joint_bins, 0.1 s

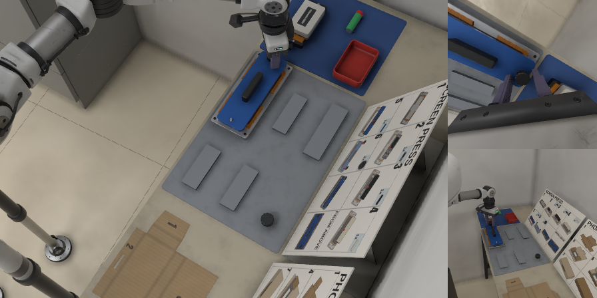R joints -24 91 96 66 86 85 165, 875 -97 51, 0 0 -100, 45 89 0, 42. Torso joints 627. Base. Camera 346 -746 1278, 21 38 -90, 81 -59 -6

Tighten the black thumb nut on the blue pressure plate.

128 128 128 128 128 128 128 97 128 128 128 128
